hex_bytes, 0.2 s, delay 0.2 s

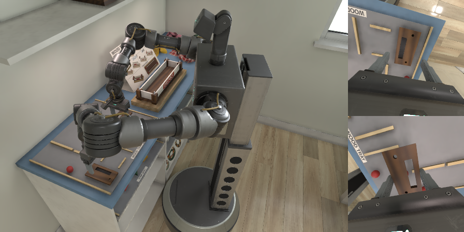R -262 847 917, 0 100 0, -93 0 37, 69. L -308 845 618, 0 100 0, -38 0 -92, 84. Base. Camera 948, 2 67 74, 100 -3 0

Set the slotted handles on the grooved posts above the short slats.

8008008008008008007718008008008008008003C6800800800
